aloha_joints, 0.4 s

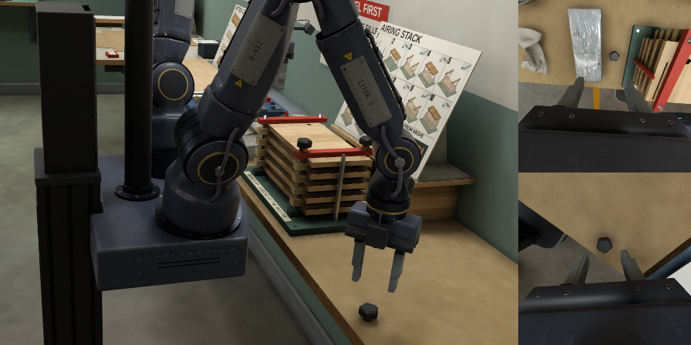R joints 0 16 -36 124 -14 32 -69, 306 -381 81, 0 0 -100, 71 -71 0, 51. L joints 7 10 -13 97 -18 67 -14, 400 391 227, 0 0 -100, 0 -100 0, 66. Torso joints 511. Base. Camera -210 -1165 606, 33 87 -36, 94 -32 8
[0.126, 0.178, -0.227, 1.691, -0.314, 1.171, -0.240, 0.60, 0.006, 0.275, -0.629, 2.163, -0.241, 0.567, -1.197, 0.46, 0.511, 0.000, 0.000, 0.000]

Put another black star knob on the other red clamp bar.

[0.126, 0.177, -0.227, 1.693, -0.314, 1.171, -0.240, 0.60, 0.132, 0.427, -0.559, 2.181, -0.163, 0.386, -1.270, 0.41, 0.511, 0.000, 0.000, 0.000]
